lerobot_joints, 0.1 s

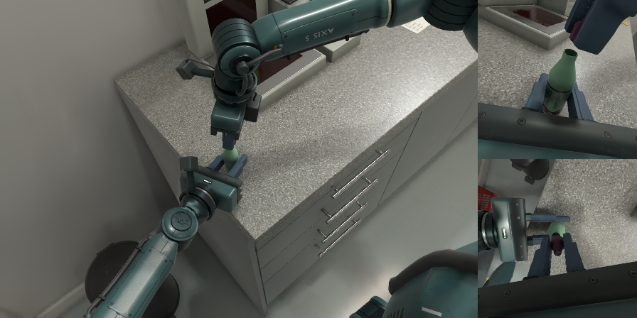R joints 107 17 -105 83 -77 73 -156, 522 -21 119, 14 11 -98, 64 -77 0, 19. L joints 67 37 -92 95 136 -4 113, 531 -25 37, 41 -87 -27, -91 -42 0, 29. Torso joints 409. Camera 158 174 628, 50 -28 -82, -62 -78 -11
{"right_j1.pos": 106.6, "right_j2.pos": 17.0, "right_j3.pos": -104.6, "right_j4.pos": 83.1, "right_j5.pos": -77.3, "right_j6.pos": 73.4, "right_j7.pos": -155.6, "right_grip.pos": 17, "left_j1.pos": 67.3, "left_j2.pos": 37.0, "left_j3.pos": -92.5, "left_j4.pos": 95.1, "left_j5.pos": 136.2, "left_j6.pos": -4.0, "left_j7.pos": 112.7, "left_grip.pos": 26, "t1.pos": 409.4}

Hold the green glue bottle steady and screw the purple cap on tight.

{"right_j1.pos": 106.5, "right_j2.pos": 16.9, "right_j3.pos": -104.7, "right_j4.pos": 83.0, "right_j5.pos": -77.4, "right_j6.pos": 73.4, "right_j7.pos": -155.6, "right_grip.pos": 0, "left_j1.pos": 67.3, "left_j2.pos": 37.0, "left_j3.pos": -92.5, "left_j4.pos": 95.1, "left_j5.pos": 136.2, "left_j6.pos": -4.0, "left_j7.pos": 112.7, "left_grip.pos": 0, "t1.pos": 409.4}
